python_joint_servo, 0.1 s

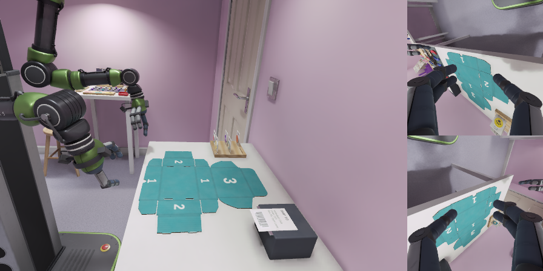R joints 10 -25 121 5 -80 -100, 358 -157 944, 23 67 -71, -20 75 63, 65, tips 0 -42 145, 12 40 147, -12 40 147. L joints 10 -24 121 5 -80 -100, 359 166 939, 22 -68 -70, 20 74 -64, 66, tips 0 42 145, 12 -41 147, -12 -41 147. Torso joints 757. Base. Camera 580 -722 1304, 5 92 -39, 100 -2 7
right.servo_j([0.171, -0.432, 2.118, 0.086, -1.395, -1.747])
right.gripper.move(0.065)
right.move_thumb(0.000, -0.042, 0.145)
right.move_index(0.012, 0.040, 0.147)
right.move_middle(-0.012, 0.040, 0.147)
left.servo_j([0.171, -0.424, 2.104, 0.089, -1.395, -1.752])
left.gripper.move(0.066)
left.move_thumb(0.000, 0.042, 0.145)
left.move_index(0.012, -0.041, 0.147)
left.move_middle(-0.012, -0.041, 0.147)
torso.move(0.757)
base.move(0.000, 0.000, 0.000)

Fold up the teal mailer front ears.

right.servo_j([0.161, -0.433, 2.124, 0.082, -1.403, -1.736])
right.move_index(0.012, 0.041, 0.147)
right.move_middle(-0.012, 0.041, 0.147)
left.servo_j([0.181, -0.427, 2.106, 0.094, -1.394, -1.764])
left.move_index(0.012, -0.042, 0.147)
left.move_middle(-0.012, -0.042, 0.147)
base.move(0.036, -0.032, 0.041)
